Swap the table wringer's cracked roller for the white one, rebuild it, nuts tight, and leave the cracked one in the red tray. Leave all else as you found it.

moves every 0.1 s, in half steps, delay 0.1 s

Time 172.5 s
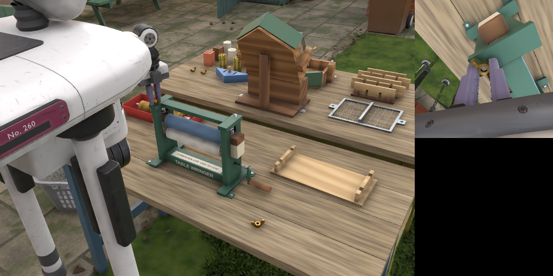C532 R444654553499600501581500559015e373608497

hold
hold
hold
R500500500500498500513
hold
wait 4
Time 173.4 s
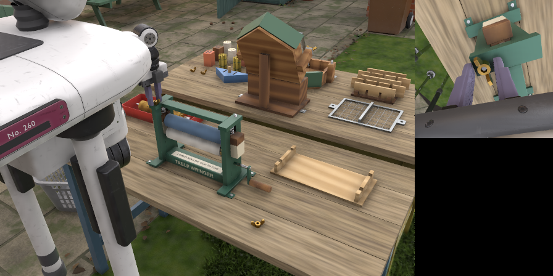C532 R444654553499600501567500575028e373607497

R500496500500500500504
R500476498
R507460492
R528470470498496500500
R550488443498494500500
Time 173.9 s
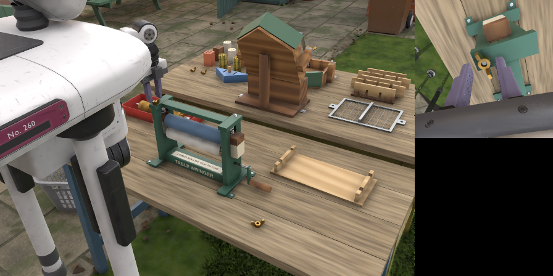C532 R444649552499600501566500575032e374604497

R570502417500488500500
R583508400500480500500
R586516394500474500500
R582522393500472500500
R578530391498470500500
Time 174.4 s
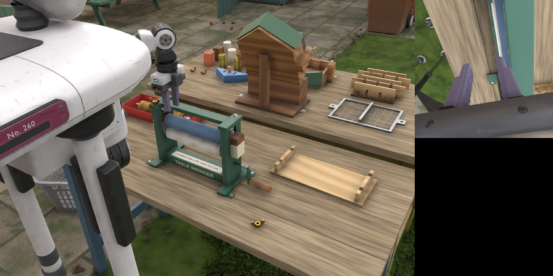C532 R463650530499600501555500584032e378600500

R576538391498468500500
R574550393500468498500
R569560397500468498500
R567570402498466500500
R566580408498466500500
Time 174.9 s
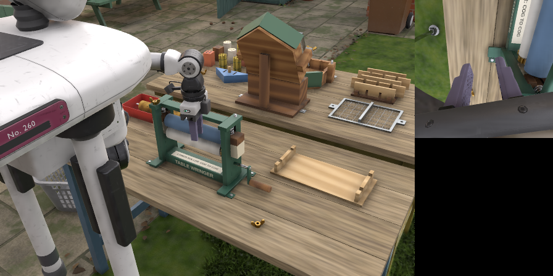C532 R483662501499600501529499596032e393597508

R568586416500466498500
R570588423500468498500
R575586427500470498500e626548533
R583584432500472498500e633556523
R589578434500474500500
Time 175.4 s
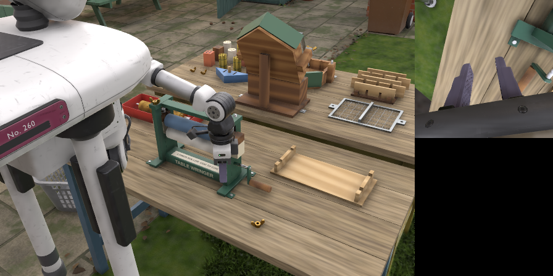C532 R502684479500600501499499600032e424603518

R590570438500478500500
R578554449500488498500
R557534464500494498500
R529516482
hold
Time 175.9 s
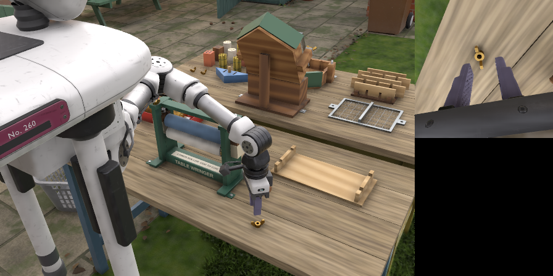C532 R523701464500600501483499599032e456615517

hold
hold
hold
R500502500
R500518498
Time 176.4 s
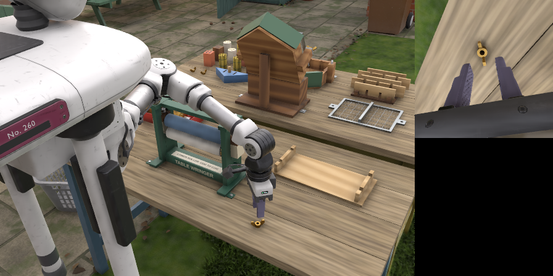C532 R524702464500600501483499598032e457616517

R498536496498502500500
R498546496
R498548498
R500540498
R500528500
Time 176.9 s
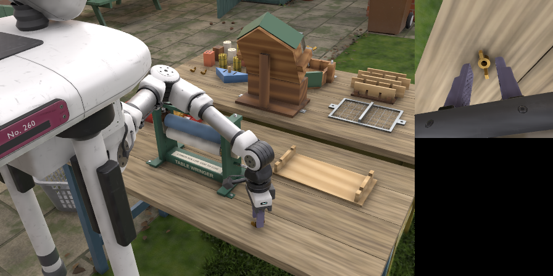C532 R524712463500600500484500599032e458621517

R498516500
hold
hold
R500500502500500500468
hold
hold
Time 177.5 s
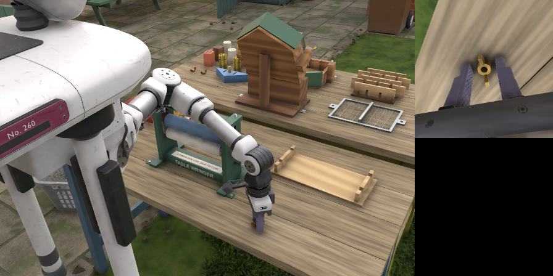C532 R524715463500600500484500599032e459624516

hold
hold
hold
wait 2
R502480502
R499458508
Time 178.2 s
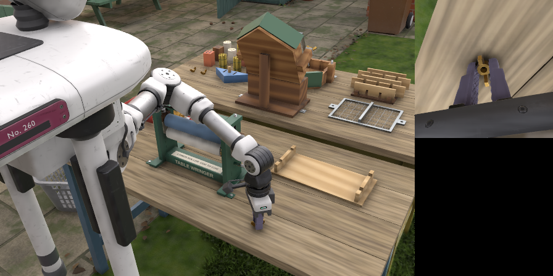C532 R524715463500600500484500599016e459624516

R496436526
R493420546
R492406564
R489396571
R489390573
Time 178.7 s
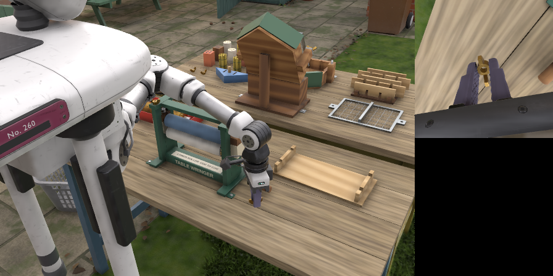C532 R522697472501600500484500599016e449612518

R489390573
R487392573e442456494
R487394577
R484400583502500500500
R482408589
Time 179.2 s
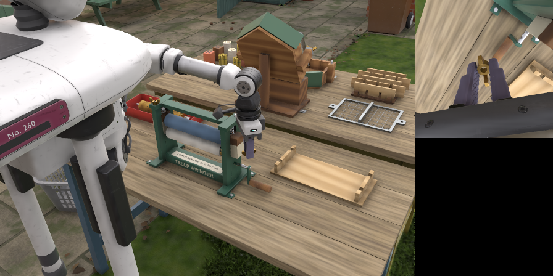C532 R519667492500600500484500599016e433598517

R479426601
R474448610
R477478597
R483500571
R491506537
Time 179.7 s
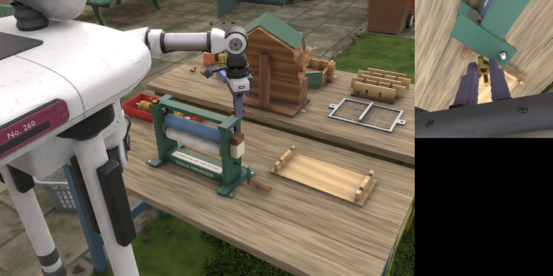C532 R513649518500600500484500599016e422594515

R497504514
hold
hold
R502506500
R502510500
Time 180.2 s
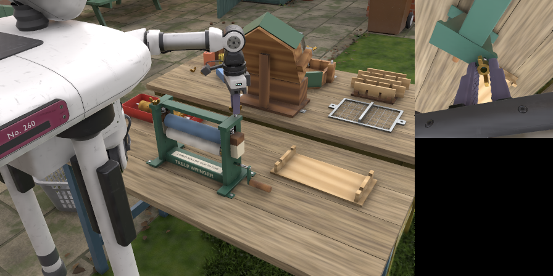C532 R512650523500600501484499599016e422594516

R502512500
R500510500500508500500
R500506500500548500500
R500506500500592500500
R502502500500612500500
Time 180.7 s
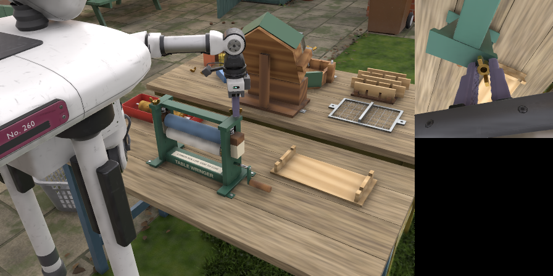C532 R512653523500600501508500600016e422597516

R502502500500618500500
R502502500500618498500
R502502500500618498500
R502502500500618498500
R502502500502618500500
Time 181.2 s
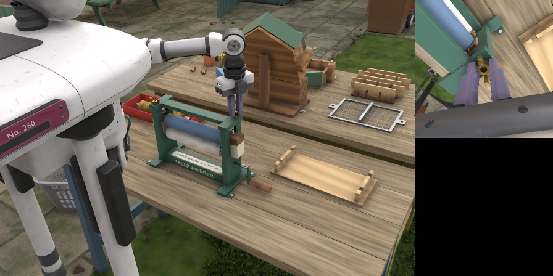C532 R512653523500600500592500539016e422603518

R502502502502618500500
R502502502500610498500
R502502502500568498500
R502502502500524500500
R502502500500504500500
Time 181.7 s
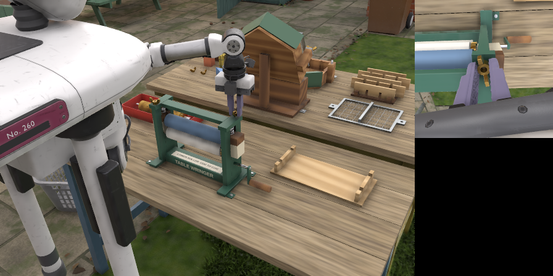C532 R511653523500600501590500457016e422608519

hold
R500500500500500500500
hold
hold
hold
R500500500500500500512
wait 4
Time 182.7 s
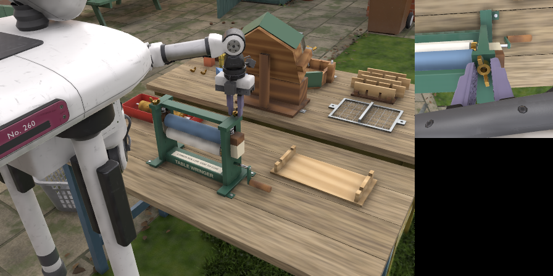C532 R511653523500600501590500456027e422608519

R502488500
R502470502
R496468504
R488478503
R478490504
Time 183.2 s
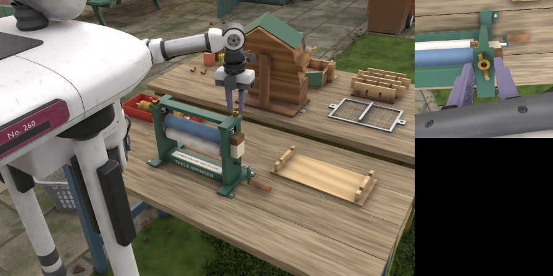C532 R511648523500600501590500456028e423606519

R473496508
R479500507
hold
hold
R502500500500500500472
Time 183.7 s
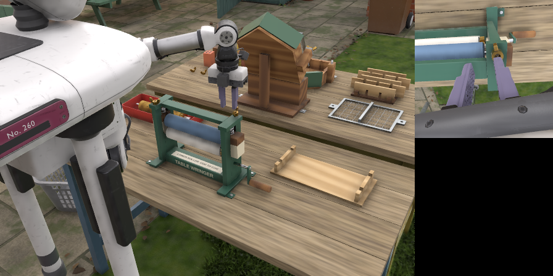C532 R507647525500600501590500456028e418605518

R500500500
hold
hold
hold
hold
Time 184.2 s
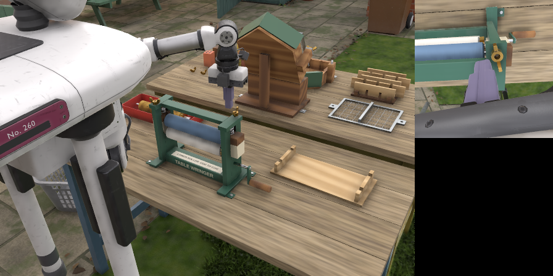C532 R507647525500600501590500456000e418605518

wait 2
R500510500
R502520504500496500500
R507516517500484500500
R518506525500470500500
R535500518500462500500
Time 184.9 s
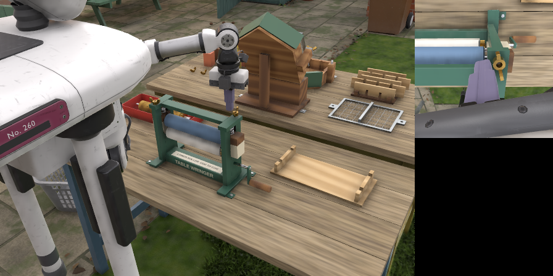C532 R508650527500600501593500464000e419606518

R548500501500462500500
R546500477500462500500
R533500458500462498500
R505500450500462498500
R479500450500462500500
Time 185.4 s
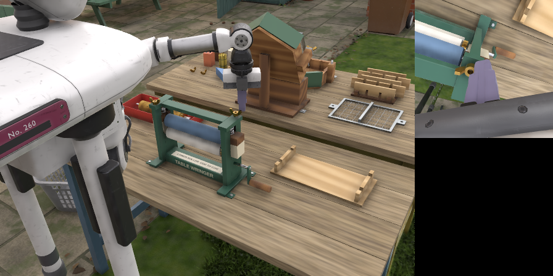C532 R517650523500600501600500499000e428604519

R458500469500462500500
R446500494498462500500
R452500523498460500500
R469500546500460500500
R498500554500462502500
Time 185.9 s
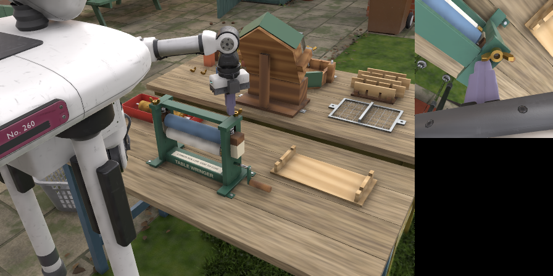C532 R507650520501600501594499535000e418602517

R523500550500462502500
R544502525500462500500
R554502504502462500500
R546500475502462500500
R527500454500462498500
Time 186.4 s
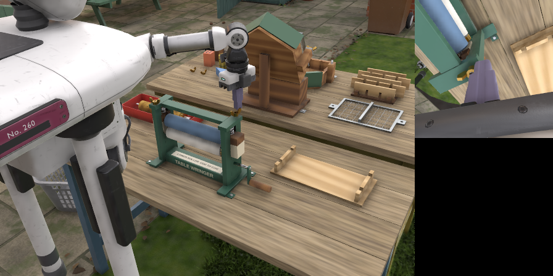C532 R515650528499600501575500566000e425601518

R500500448500462498500
R473500454500462500500
R456500473498462500500
R448500498498462500500
R456500527500462500500
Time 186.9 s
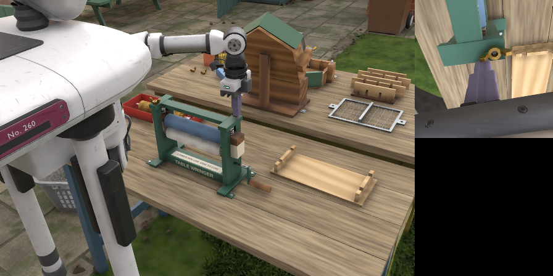C532 R511650518500600501548499588000e422597517

R473500548500462500500
R502500552500462500500
R527500546500462502500
R547502523500462502500
R554502498502462500500
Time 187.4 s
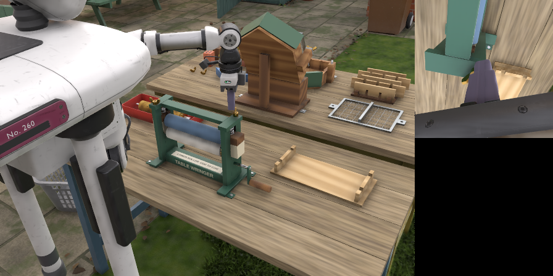C532 R510650528500600500514500599000e419596516

R544500471502462498500
R523500452500462498500
R494500447500462500500
R471500456500462500500
R453500481500462500500
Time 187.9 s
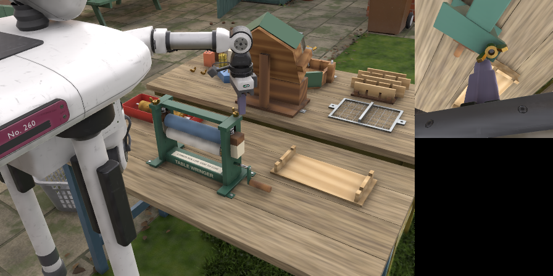C532 R515651519500600501478499598000e426593515

R448500504498462500500e448510496
R458500531498462500500e462532505
R479502549500462500500e484524505
R506502553500460502500
R531500542500460502500
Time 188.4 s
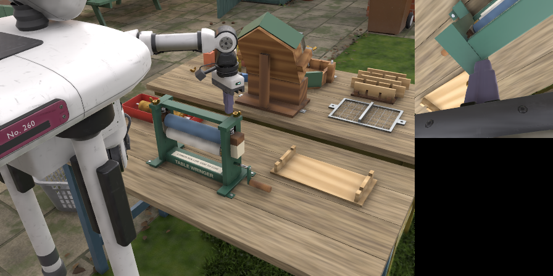C532 R506651525500600500445500584000e416595515

R549498519502462500500
R553500494502462500500
R540500467500462500500
R522500449500462498500
R489502449500462500500e484494497
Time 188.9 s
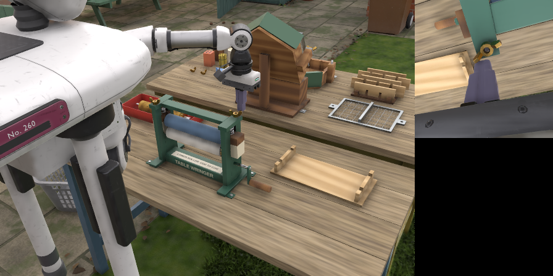C532 R517650524500600500419500558000e427593516

R469500462500466500500e466512502
R473500478500478500500e472518504
hold
hold
hold
